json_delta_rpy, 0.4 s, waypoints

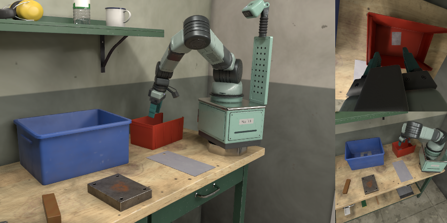R 305 -190 166, 10 -28 -96, -67 -73 14, 61. Camera 863 1242 505, -39 -89 -21, -92 40 2

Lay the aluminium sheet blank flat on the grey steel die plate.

{"arm": {"position": {"x": 29.3, "y": 27.1, "z": 10.7}, "rotation": {"roll": -10.0, "pitch": 3.0, "yaw": 14.7}, "grip": 0.45}}
